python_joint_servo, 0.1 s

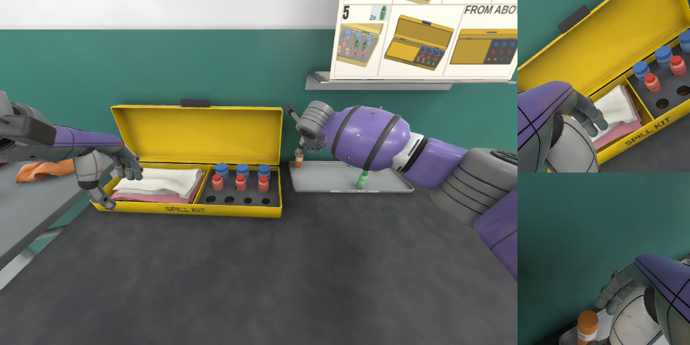R joints 115 29 -82 75 -140 78 -67, 732 -161 90, 37 25 -90, 58 -81 1, 39, tips 15 20 125, 24 74 125, 6 74 126, -10 40 66. L joints 129 79 -73 136 -103 85 -124, 434 252 193, 0 0 -100, -100 1 0, 60, tips 15 -9 124, 21 -84 125, 4 -84 125, -13 -85 121. Torso joints 339. Base. Head 0 38. Camera 197 0 412, 79 0 -62, 0 -100 0
right.servo_j([2.004, 0.502, -1.428, 1.306, -2.445, 1.355, -1.177])
right.gripper.move(0.039)
right.move_thumb(0.015, 0.020, 0.125)
right.move_index(0.024, 0.074, 0.125)
right.move_middle(0.006, 0.074, 0.126)
right.move_ring(-0.010, 0.040, 0.066)
left.servo_j([2.254, 1.376, -1.267, 2.373, -1.793, 1.483, -2.161])
left.gripper.move(0.060)
left.move_thumb(0.015, -0.009, 0.124)
left.move_index(0.021, -0.084, 0.125)
left.move_middle(0.004, -0.084, 0.125)
left.move_ring(-0.013, -0.085, 0.121)
torso.move(0.339)
base.move(0.000, 0.000, 0.000)
head.move(-0.002, 0.663)

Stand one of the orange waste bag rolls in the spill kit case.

right.servo_j([2.003, 0.471, -1.429, 1.237, -2.450, 1.317, -1.194])
left.servo_j([2.254, 1.376, -1.267, 2.373, -1.793, 1.482, -2.162])
left.move_middle(0.004, -0.085, 0.125)
